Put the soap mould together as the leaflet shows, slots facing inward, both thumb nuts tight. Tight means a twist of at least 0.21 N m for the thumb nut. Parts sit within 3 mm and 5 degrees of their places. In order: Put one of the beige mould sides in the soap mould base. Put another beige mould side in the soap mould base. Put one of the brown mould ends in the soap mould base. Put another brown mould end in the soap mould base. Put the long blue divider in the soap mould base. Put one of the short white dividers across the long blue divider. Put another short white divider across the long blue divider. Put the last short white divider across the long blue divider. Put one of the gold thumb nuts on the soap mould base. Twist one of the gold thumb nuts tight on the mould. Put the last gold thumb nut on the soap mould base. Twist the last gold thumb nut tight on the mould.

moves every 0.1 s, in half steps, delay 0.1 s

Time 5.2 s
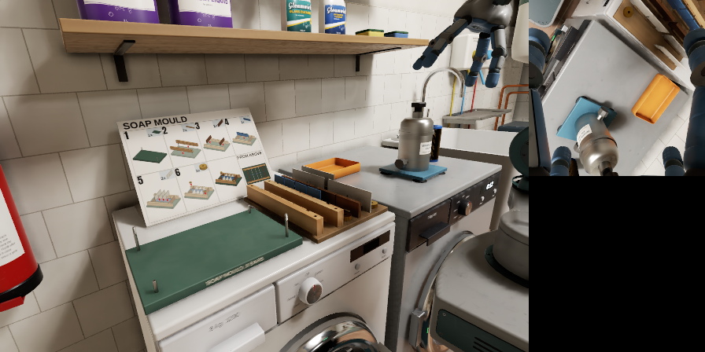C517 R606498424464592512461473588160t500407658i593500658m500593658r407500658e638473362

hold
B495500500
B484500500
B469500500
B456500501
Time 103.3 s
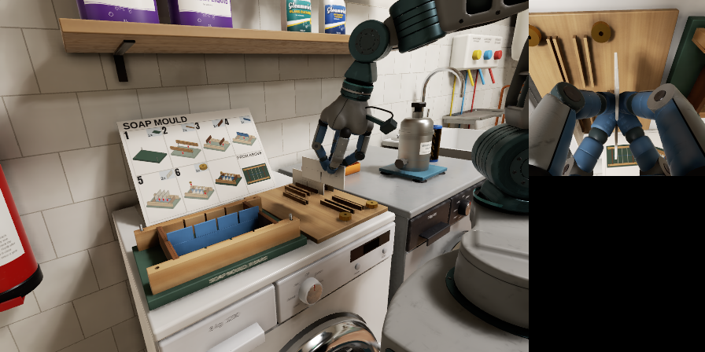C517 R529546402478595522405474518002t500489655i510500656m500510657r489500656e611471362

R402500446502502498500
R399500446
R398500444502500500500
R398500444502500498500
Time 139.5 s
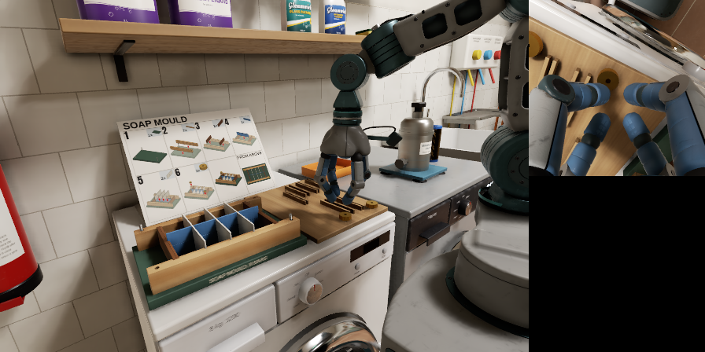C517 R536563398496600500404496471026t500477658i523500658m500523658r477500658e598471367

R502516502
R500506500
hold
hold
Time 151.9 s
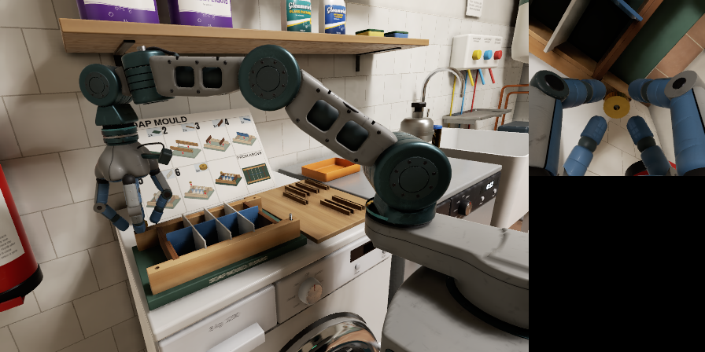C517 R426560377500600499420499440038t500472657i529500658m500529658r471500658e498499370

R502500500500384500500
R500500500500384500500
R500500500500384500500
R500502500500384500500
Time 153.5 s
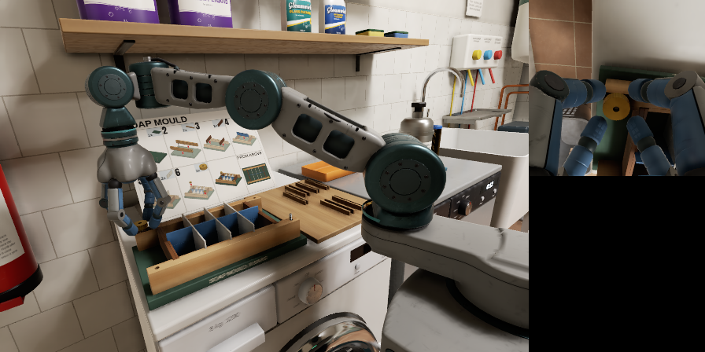C517 R426561377500600500599500488038t500472657i529500658m500529658r471500658e492505374

hold
Rt500505500i494500500m500494500r505500500
Rt500501500i498500499m500498499r501500499
Rt500505498i490500496m500491496r509500496
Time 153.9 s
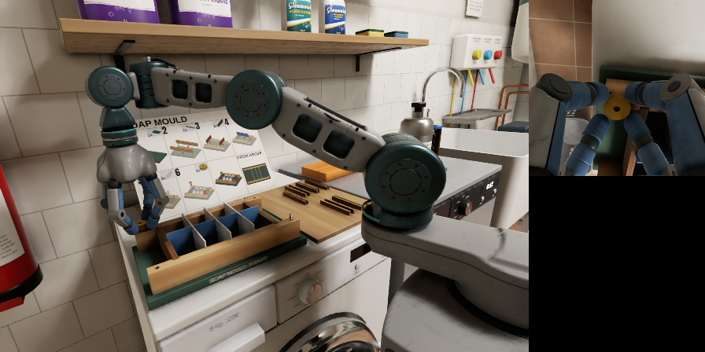C517 R426561377500600500599500488027t500476657i523500658m500523657r476500657e492505374

Rt500511495i483500492m500483492r517500492
R502500500500504500500t500509496i486500494m500487494r513500495
R500498500500524500500t500509496i485500493m500485493r514500494
R500498500500550500500t500510496i484500492m500485493r515500493
R500498500500582500500t500510495i483500491m500484492r516500492
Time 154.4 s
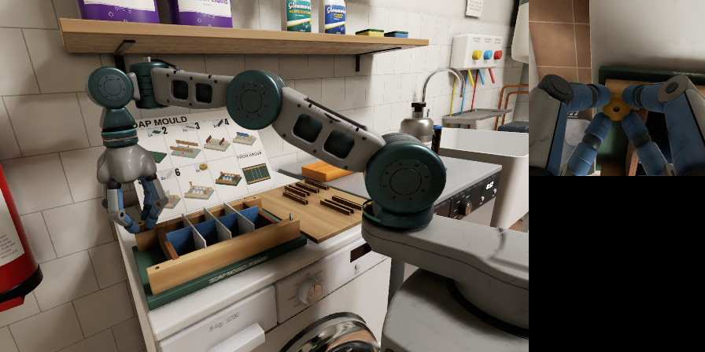C517 R426561377500600500597500476023t500478656i521500657m500520656r479500656e493505374

R500498500500604500500t500512494i481500490m500482491r518500491
R500498500500614500500t500513494i479500489m500480490r519500490
R502498500500616500500m500479489r520500490
R502498500500616500500
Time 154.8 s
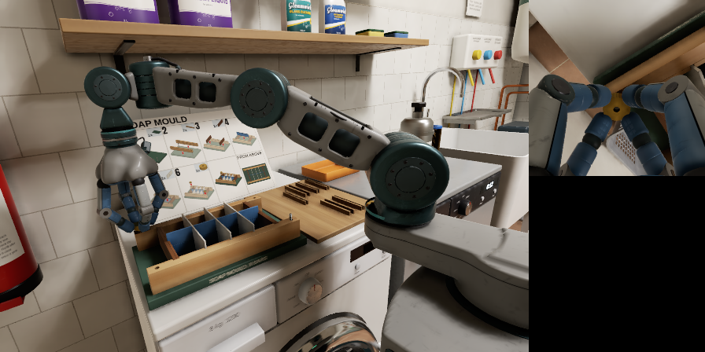C517 R426561377501600500553499415022t500479656i521500657m500520656r479500656e495504374

R502498500500616500500
R502498500502616500500m500480490
R502498500502616500500e509490479
R502500500500616500500
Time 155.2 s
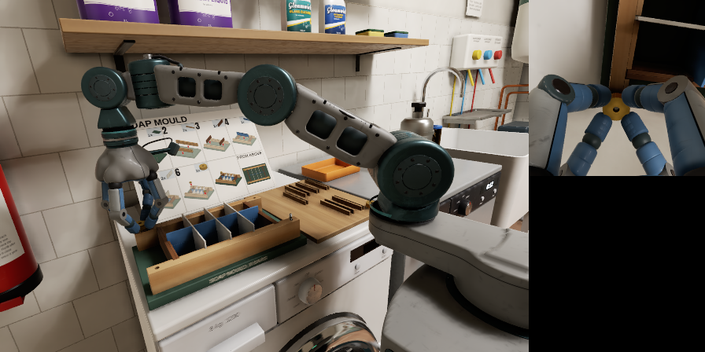C517 R426561377500600500479500402022t500479656i520500657m500520656r479500656e497504373

R502498500500616500500e503474488
R502500502500616500500t500512494i481500490m500481490r519500490
R502500500500616498500
R502500500500616498500t500511495i481500490m500482490
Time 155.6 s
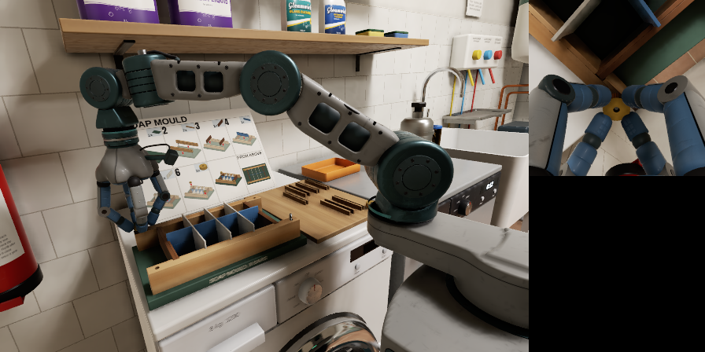C517 R426561377499600500412499453022t500479656i520500657m500520657r479500656e498499369

R502500500500616500500
R502500500500616500500
R502500500500616500500r518500491
R502500500500616500500
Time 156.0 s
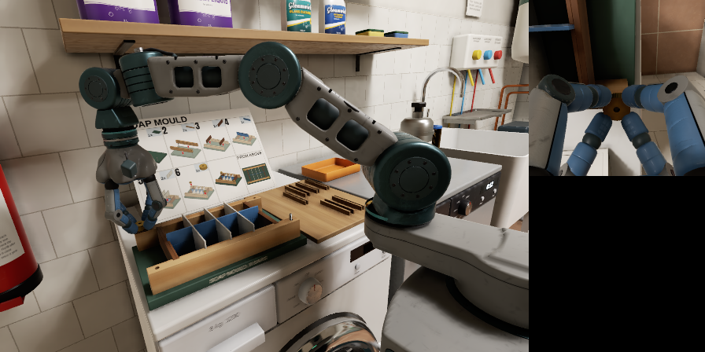C517 R426561377499600500407499537022t500479656i520500657m500520657r479500656e498496368

R502500500498616500500
R502500500498616500500
R502500500500616500500
R502500498500616500500
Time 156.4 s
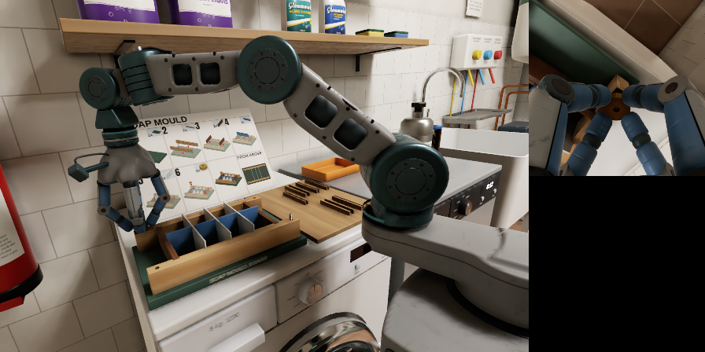C517 R426561377499600500480500598022t500479656i521500657m500520656r479500656e498494366

R502500498500616500500
R502500500500616500500
R502500500500612500500
R502500500500592500500
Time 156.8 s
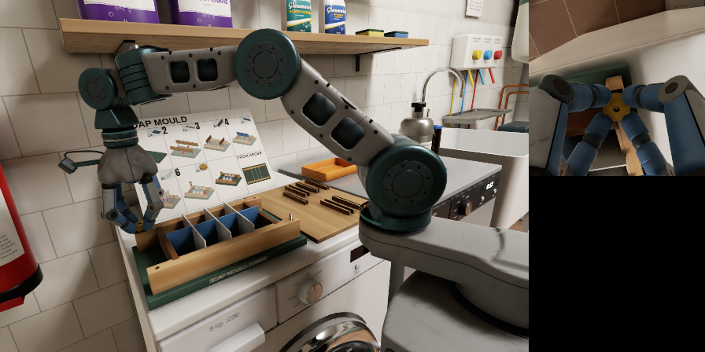C517 R426561377500600501553500585022t500479656i521500657m500520656r479500656e497493365

R500500500500566500500
R500500500500536500500
hold
Rt500509496i484500492m500485493r515500492
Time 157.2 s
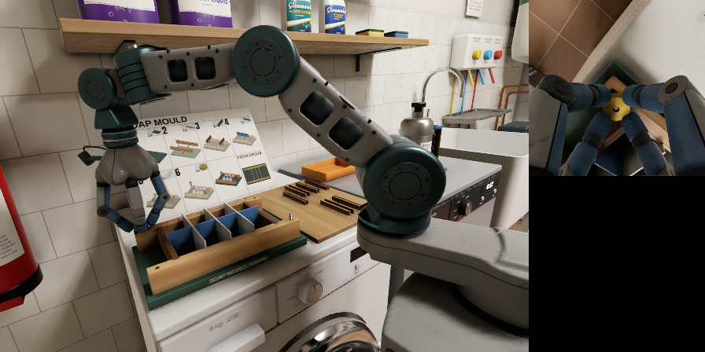C517 R426561377500600500588500548022t500479656i520500657m500520656r479500656e497492364

Rt500507497i487500494m500488494r512500494
Rt500505498i490500496m500491496r509500496
Rt500502500i497500499m500497499r503500499
Rt500499500i501500500m500501500r499500500
Rt500497500i503500500m500503500r497500500
Rt500495500i504500500m500505500r495500500
Rt500496500
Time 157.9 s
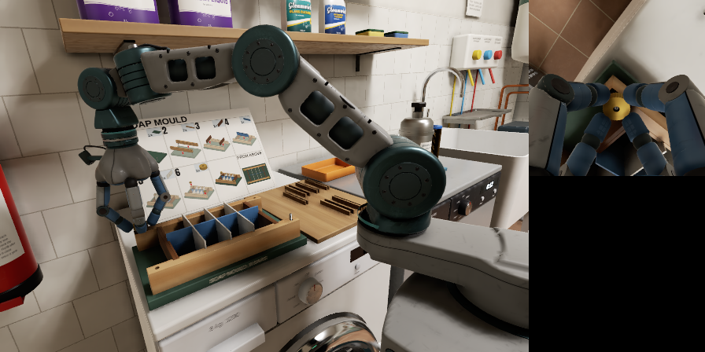C517 R426561377500600501588500547026t500477657i523500657m500522657r477500657e497492364

Ri504500500m500504500
Rt500499500i503500500m500503500r498500500
R500498500500496500500t500499500i503500500r498500500
R500494500500476500500t500499500m500502500
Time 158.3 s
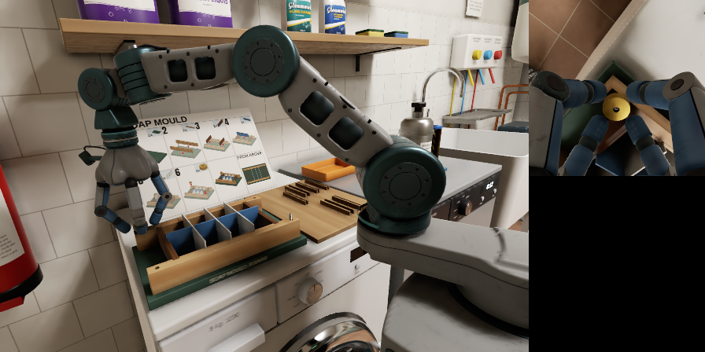C517 R426562377500600501588500547035t500473657i527500657m500527657r473500657e497492363

R500490502500450500500t500499500
R500492502500420500500
R500498500500396500500e503510514
R500500500500386500500r499500501
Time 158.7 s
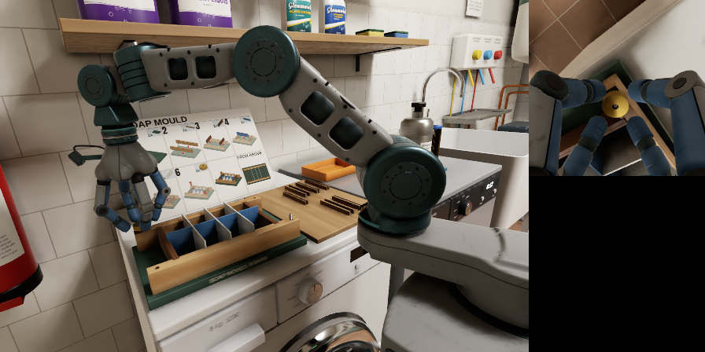C517 R426560377500600501558499581038t500472657i529500657m500529657r472500657e497493365

R500500502498384500500
R500500498500382500500
R500502498500382500500
R500500500500384500500m500500501
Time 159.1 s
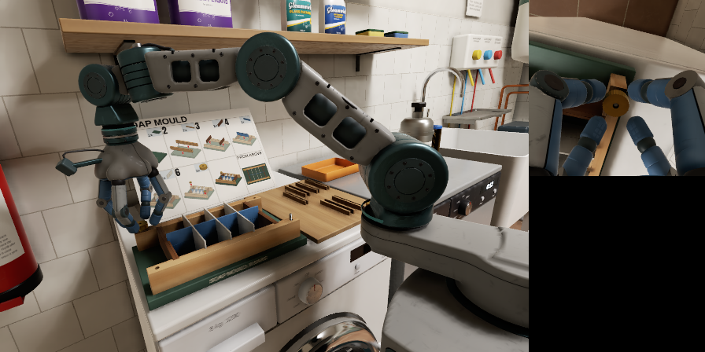C517 R426560377499600500475499597038t500472657i529500657m500529657r471500658e498494366

R500500502500384500500
R500500500500384500500
R502500500500384500500
R500500500500384500500
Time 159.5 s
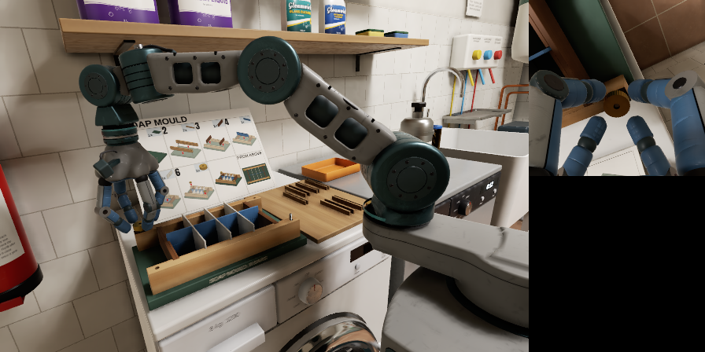C517 R426560377499600500410499543038t500472657i529500657m500529658r471500658e498495368

R500500500500384500500
R500500500502384500500
R500498500502384500500
R500500500500382498500e496524508
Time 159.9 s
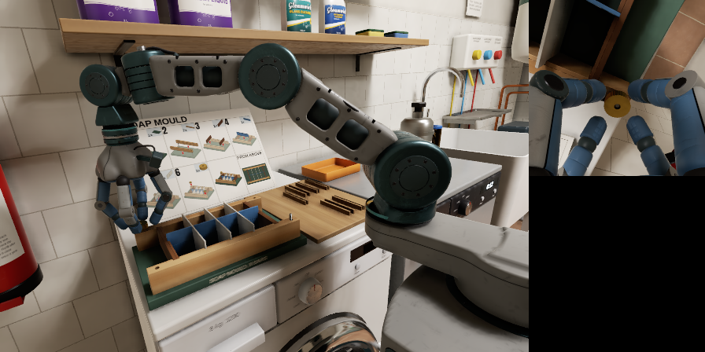C517 R426560377499600500409499459038t500472657i529500657m500529658r471500658e498498369

R500500500500382500500
R500502502500384500500
R502500500500384500500
R500502500500384500500
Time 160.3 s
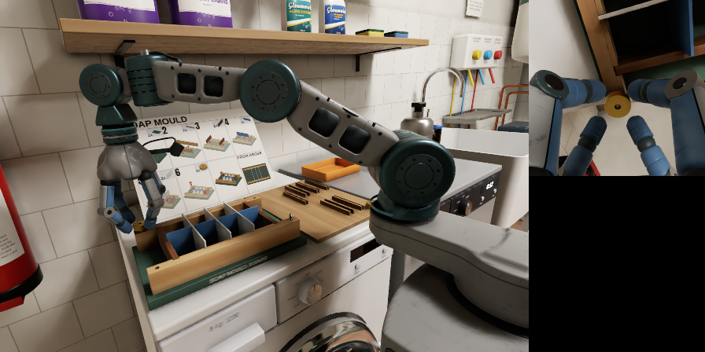C517 R426560377500600500463500407038t500472657i529500657m500529658r471500658e497503372

R500500500500384500500
R502500500500386500500
R500502500500386500500
R500502500500384500500
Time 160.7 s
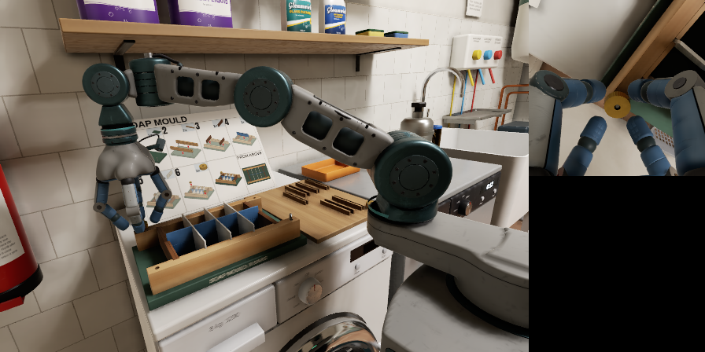C517 R426560377500600500548500412038t500472657i529500657m500529658r471500658e495504374

R500504500500388498500
R500504500500408498500
R500504500498434500500
R502502500498466500500
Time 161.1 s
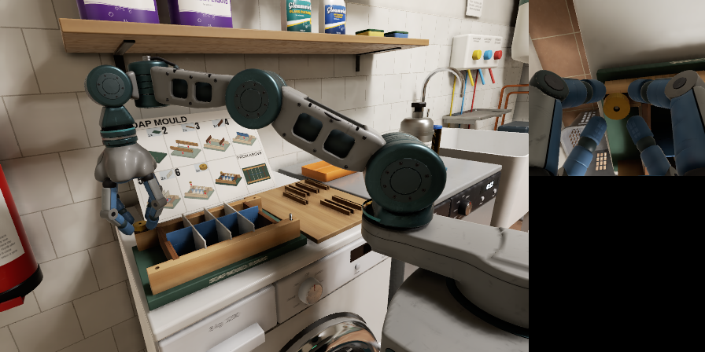C517 R426561377500600501598500479038t500472657i529500657m500529658r471500658e492505374

R502502500500490500500
hold
hold
Rt500504501i495500500m500494500r506500500
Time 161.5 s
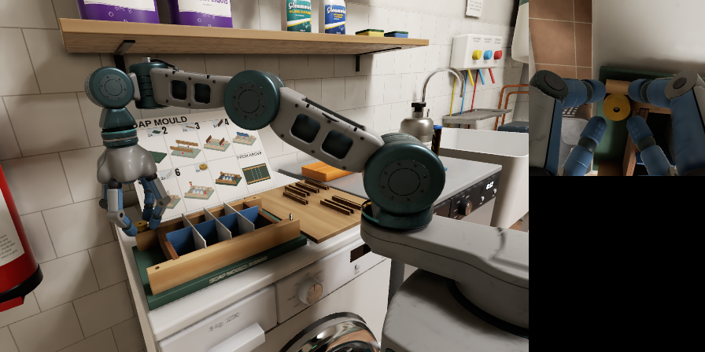C517 R426561377500600500599500488038t500472657i529500657m500529658r471500658e491505374

hold
Rt500505500i495500500m500494500r506500500
Rt500505500i495500500m500496500r505500500
Rt500506498i493500497m500492497r508500497
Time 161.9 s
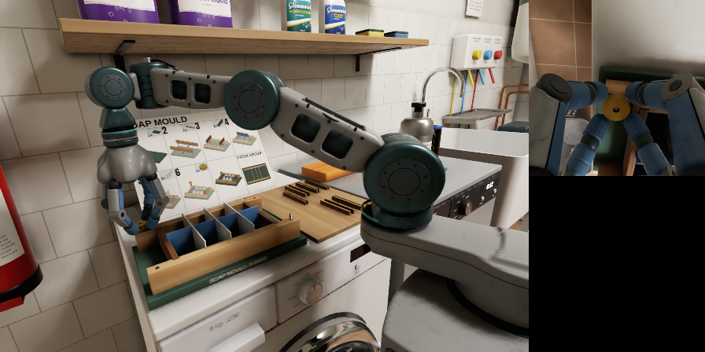C517 R426561377500600500599500488028t500476658i524500657m500523658r476500658e492505374

Rt500510495i486500493m500484492r515500492
R500498500500504500500t500505497i494500497m500492496r508500496
R500498502500524500500t500503498i496500498r506500497
R500498500500550500500t500505498i493500497m500491496r509500496
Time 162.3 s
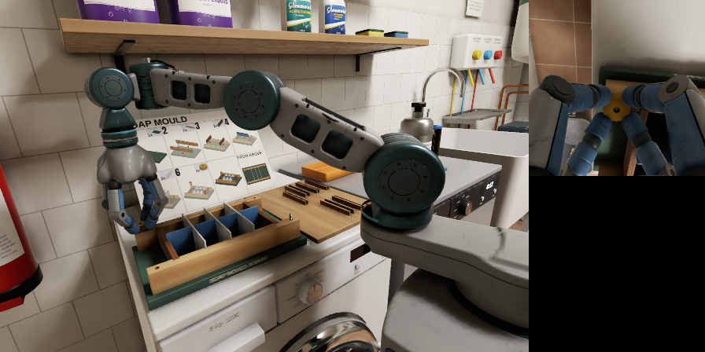C517 R426561377500600500599500487023t500479657i521500656m500521657r479500657e491505374

R500498500500580500500t500506497i491500496m500489495r511500495
R500498502500604500500t500508496i488500494m500486493r514500493
R500498502500614500500t500509496i486500494m500484492r516500493
R500498500500616500500t500510495i484500492m500481490r518500491
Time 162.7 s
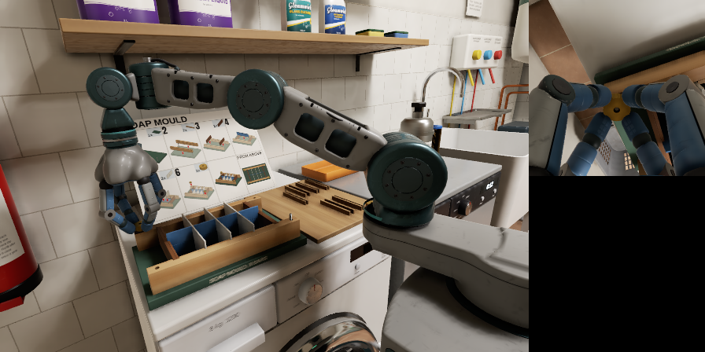C517 R426562377501600500570499429023t500479656i521500656m500521657r479500657e494505374

R500496500500618500500t500511495i483500492
R500498502502618500500
R500498502502616500500
R500496502500616502500
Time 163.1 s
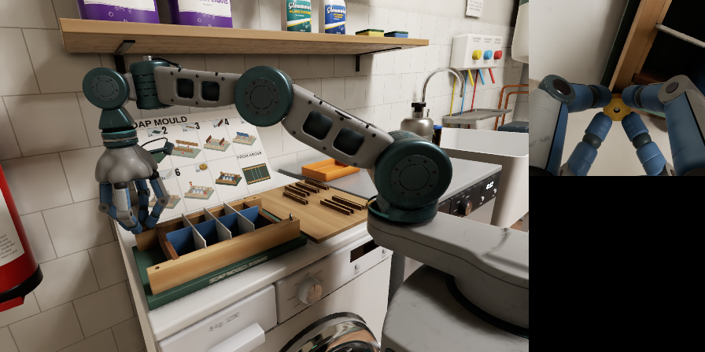C517 R426562377501600500490500401022t500480656i520500656m500521657r479500657e496504373

R500498500500616500500e511480481
R500498500500616500500
R500498500502616500500
R500496502502616500500e499486486
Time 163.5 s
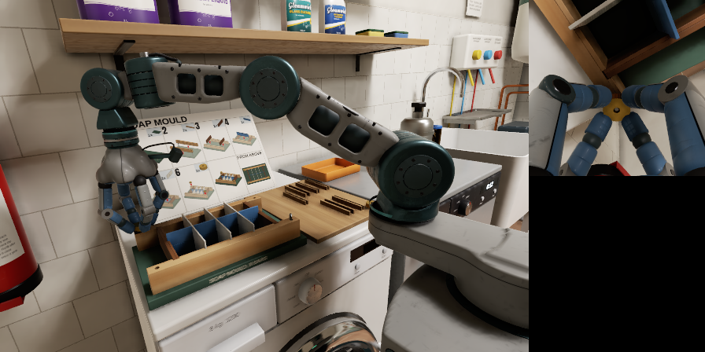C517 R426562377500600499424499435022t500479656i520500656m500520657r479500657e498500371

R500498502500616500500
R500498502500616500500
R500498500500616500500t500510496i484500492m500482491r517500492
R500498500500616500500
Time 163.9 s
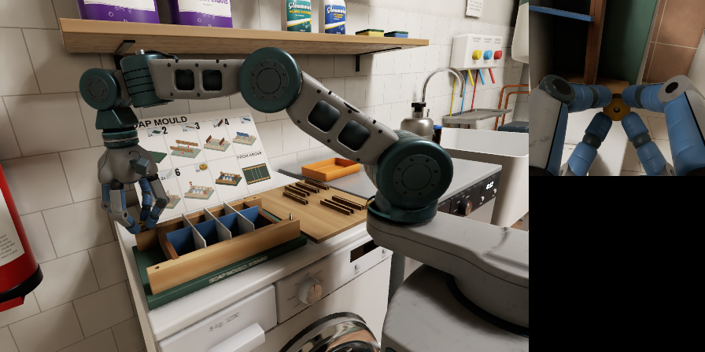C517 R426562377500600500401500516022t500479656i520500656m500520657r479500657e498498369

R502498500500616500500
R502498500500616500500i485500493m500483492r516500492
R502498500500616500500
R502498500500616500500t500508496i486500493m500485492r515500492
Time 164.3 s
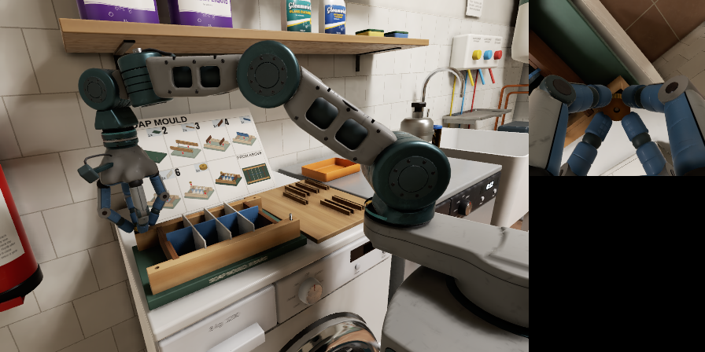C517 R426562377500600500449500586022t500479657i520500656m500520657r479500657e498496367

R502498500500616500500i487500493r514500493
R502498500500618500500i487500494m500486493
R500498500500618500500
R500498500500612500500t500509496i486500493m500485492r515500493
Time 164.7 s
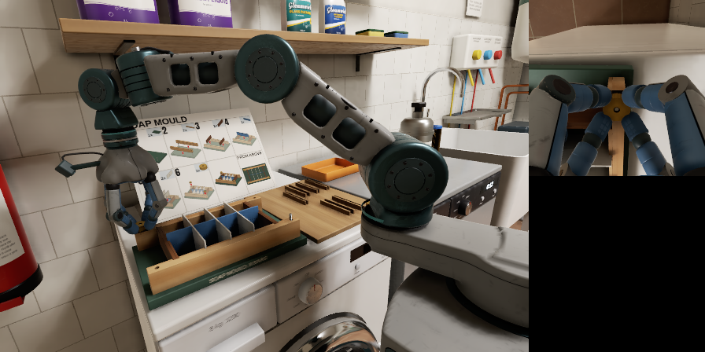C517 R426562377500600500544500590022t500479656i521500656m500520657r479500657e497494366

R502498500500592500500
R502498500500566500500
R500498500502536500500
hold
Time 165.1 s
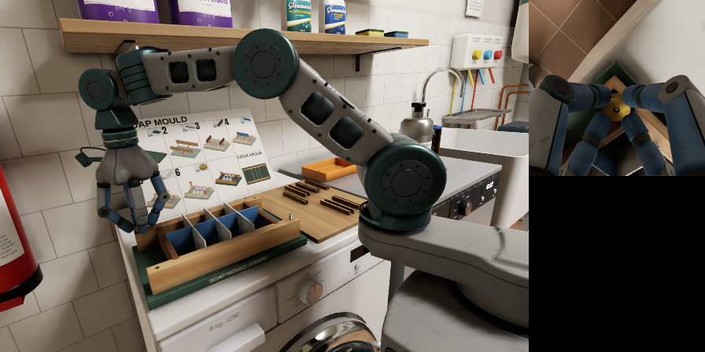C517 R426562377500600500587500549022t500479656i520500656m500520657r479500657e497492365

Rt500507497i488500495m500486494r513500494
Rt500506498i491500496m500489495r511500495
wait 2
Rr510500495
R502496500
Rt500505497i492500496m500490495
Rt500505498r509500496
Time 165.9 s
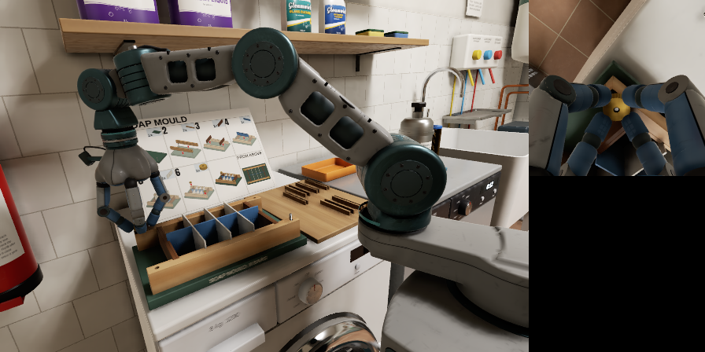C517 R426562377500600501588499547023t500479657i521500656m500521657r479500657e497492364

Rm500491496
Ri491500496m500490496r510500496
Rt500503499i495500498m500495498r505500498
Rt500500499i500500501m500500499r500500499
Rt500498500i502500500m500502500r498500500
Rt500496500i504500500m500504500r496500500
Rt500494500i506500499m500506500r494500500
Ri506500500m500506500
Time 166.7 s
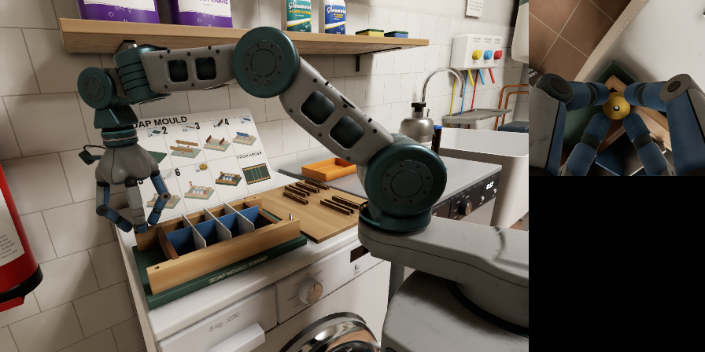C517 R426561377500600501588499547031t500474657i525500657m500525657r475500657e497492364

hold
hold
R500498500500488500500
R500494500500464500500
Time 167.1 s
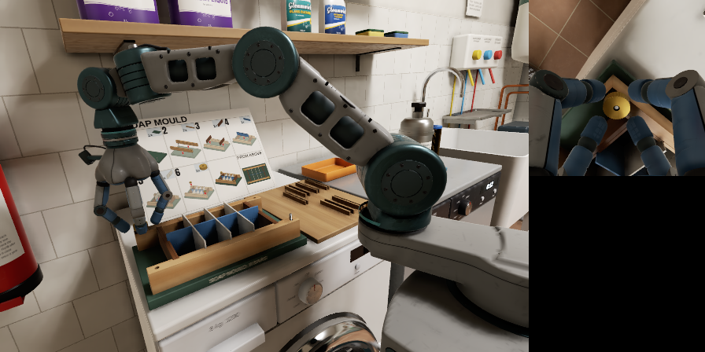C517 R426561377500600501588499548038t500471657i529500657m500529657r472500657e497492364

R500492500500434500500
R500496500498406500500
R500500500498390500500
R500500500500384500500
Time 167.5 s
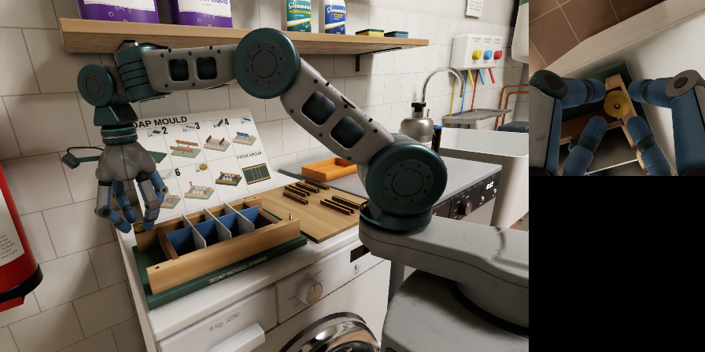C517 R426560377500600500539500592038t500471657i529500657m500529657r472500657e497493365

R500498500500384500500e502512508
R500500500500384500500
R500500502500384500500
R500500500500382500500
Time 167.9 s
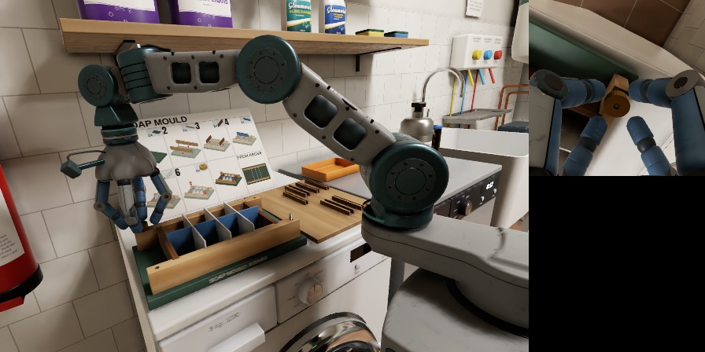C517 R426560377500600500455500589038t500471657i529500657m500529657r472500657e498495367

R500500498500382500500
R502500500500384500500
R502500500500384500500e501514510
R500500500500384500500
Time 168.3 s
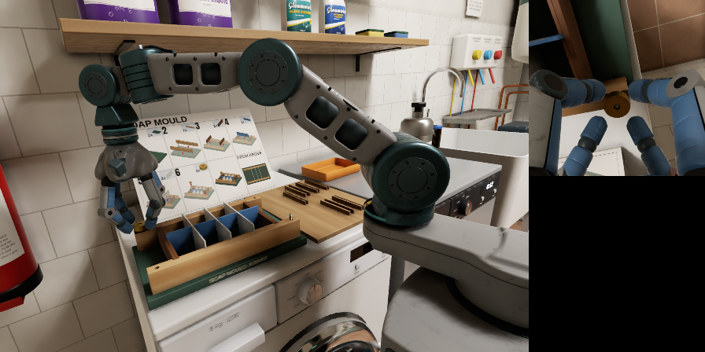C517 R426560377500600500406500533038t500471657i529500657m500529657r472500657e498495367

R500500502500384500500
R500500500500384500500
R500500500500384500500
R500500500500384500500
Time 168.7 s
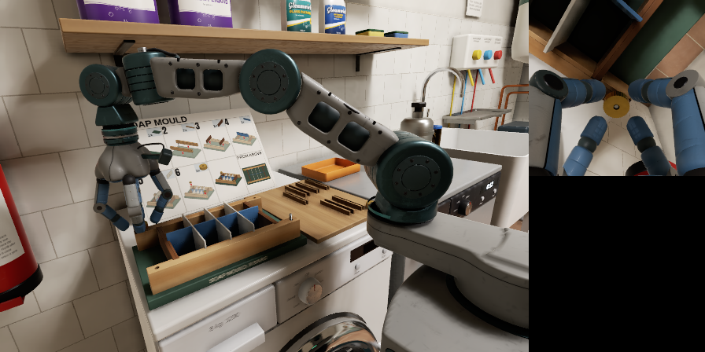C517 R426560377500600499420499440038t500471657i529500657m500529657r472500657e498500370

R500500500500384500500
R500500500500384500500
R500502500500384500500
R500500500500384500500
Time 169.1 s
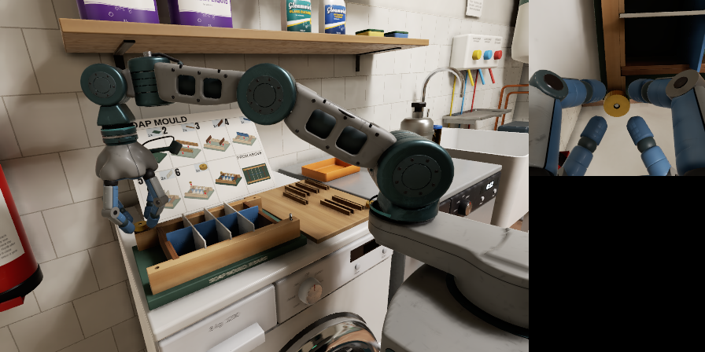C517 R426560377500600500495500400038t500471657i529500657m500529657r472500657e496504373

R502500502500384500500
R502500500500384500500
R500502500500384500500
R500504500500384500500
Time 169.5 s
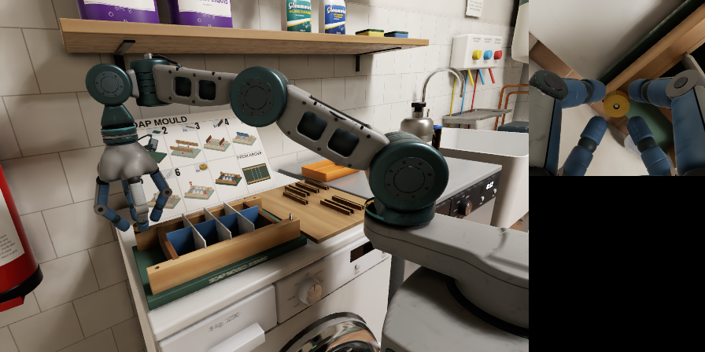C517 R426560377500600500573500432038t500471657i529500657m500529657r472500657e493504374

R500504500500398498500
R500504500500422498500
R500504498500450500500
R500502500500478500500
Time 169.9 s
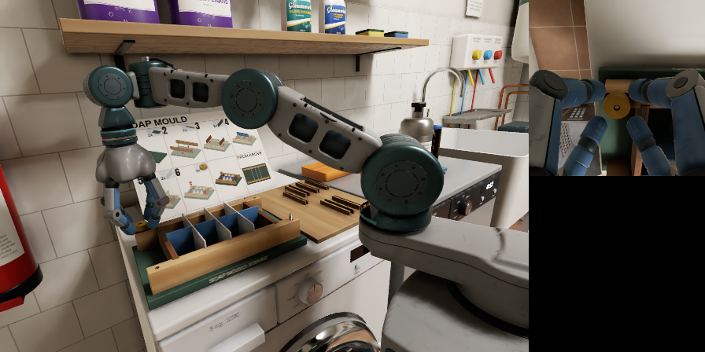C517 R426561377500600500599500483038t500471657i529500657m500529657r472500657e491505374

hold
hold
hold
hold
Rt500504500i496500500m500496500r504500500
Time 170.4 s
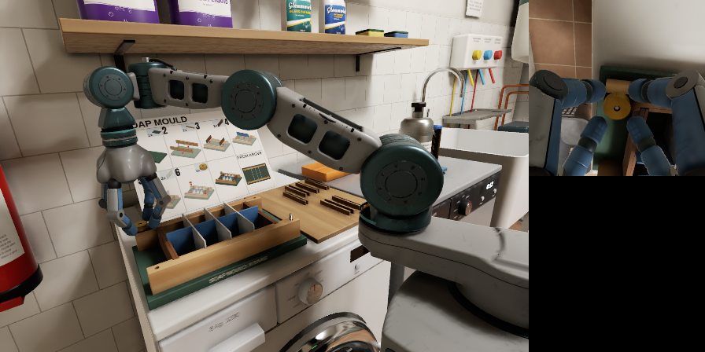C517 R426561377501600500599500488038t500471657i529500657m500529657r472500657e490505374

hold
Rm500496500
Rt500504500i496500500m500496500r504500500
Ri496500500m500496500r504500500
Rt500504500m500496500
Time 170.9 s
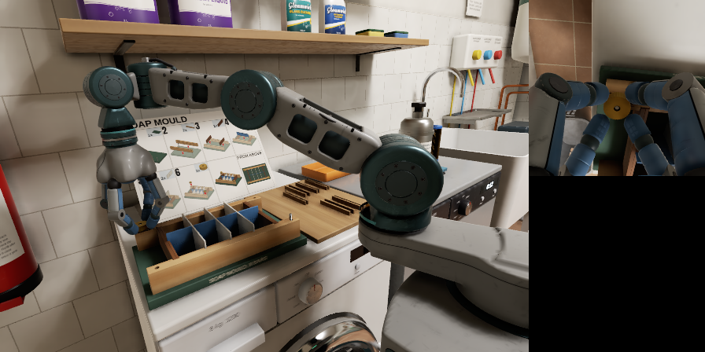C517 R426561377501600500599500488028t500477657i524500657m500524657r476500657e490505374

Ri496500499m500496499r504500499
Rt500508496i487500494m500487494r513500494
Rt500513493i479500489m500479489r521500489
Rt500512494i481500490r519500490
R502500500500512500500t500510495i483500491m500482491r517500491
R502500500500536500500
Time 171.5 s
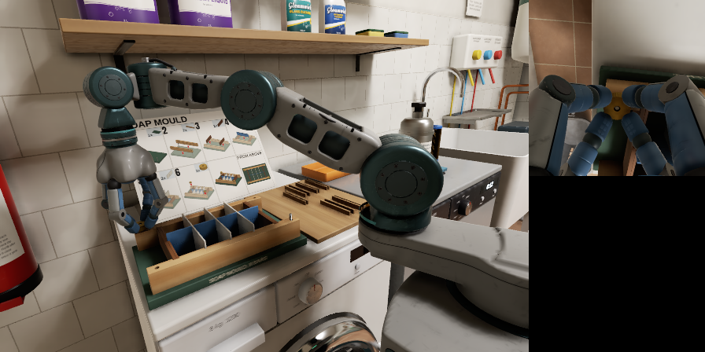C517 R426561377501600500599500488022t500480656i521500656m500521657r480500656e490505374

R500500500500566500500
R500500500500594500500r517500491
R500500500500610502500
R502500500500616502500e522500505
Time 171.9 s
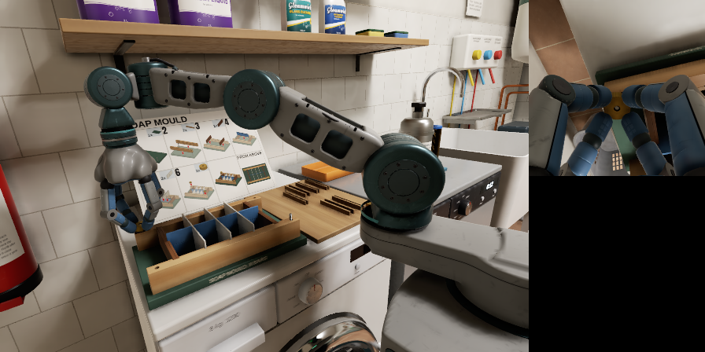C517 R426561377501600500577500437022t500480656i521500656m500520657r480500656e493505374

R502500500500618500500
R500500500500616500500
R500500500500616500500
R502500500500616500500
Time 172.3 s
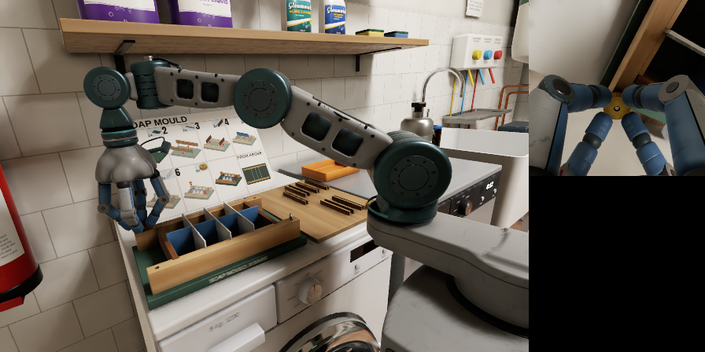C517 R426561377500600500501500400022t500480656i520500656m500520657r480500656e496505374

R500500500500616500500i483500491m500482490r518500491
R500500500500616500500e509482479
R500500500500616500500
R500500500500616500500
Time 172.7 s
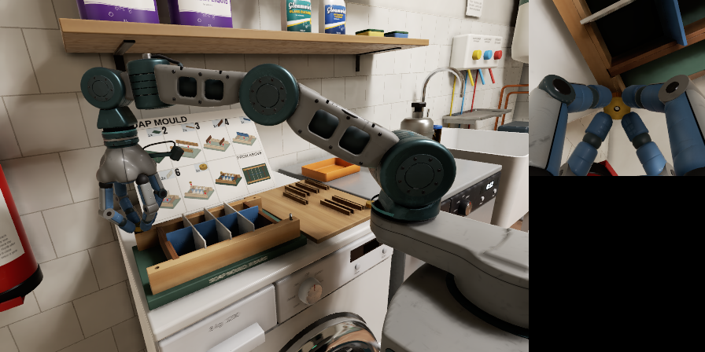C517 R426561377500600499431499427022t500480656i520500656m500520656r480500656e498502371

R500500500500616500500
R500500500500616500500e499482490
R500500500500616500500
R500500500500616500500
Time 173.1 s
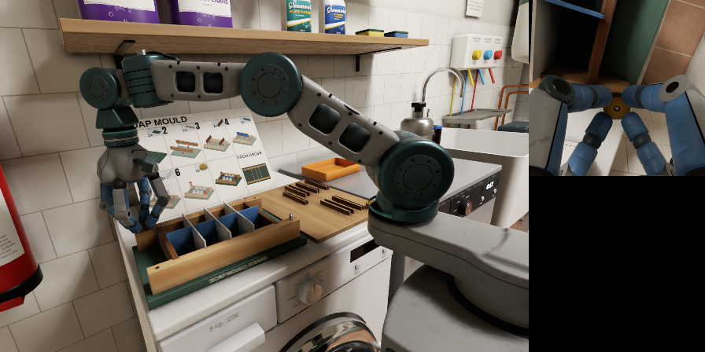C517 R426561377500600500401500517021t500480656i520500656m500520656r480500656e498498369

R500500500500616500500
R500500500500616500500
R500500500500616500500
R500500500500616500500
